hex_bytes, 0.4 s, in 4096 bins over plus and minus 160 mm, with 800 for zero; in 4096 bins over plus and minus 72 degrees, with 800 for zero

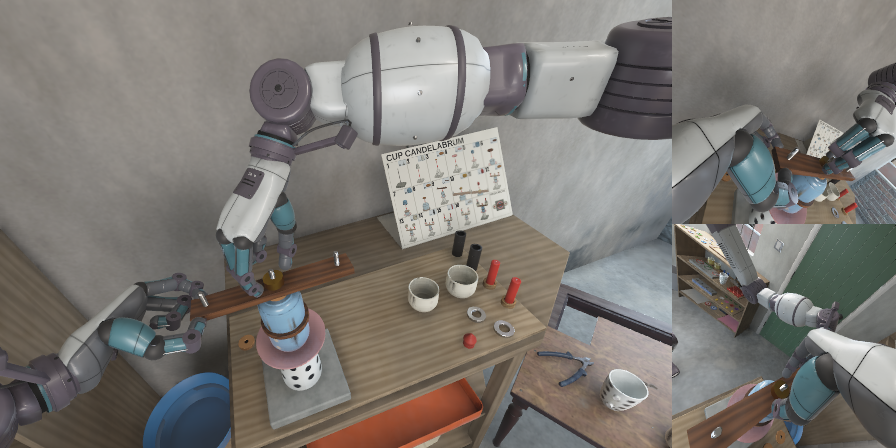R -132 323 328, -2 100 -1, -58 -2 -82, 24, tips 21 27 153, 22 90 155, 9 54 93. L -234 362 294, 88 37 31, 33 0 -94, 20, tips 25 -30 133, 26 -85 135, 9 -56 79. Camera 652, -6 59 80, 100 10 0

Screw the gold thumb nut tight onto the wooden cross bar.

8007FC809801807323CAB8008008008008008008008008008008017FF800800800F72800800800800800800800800800
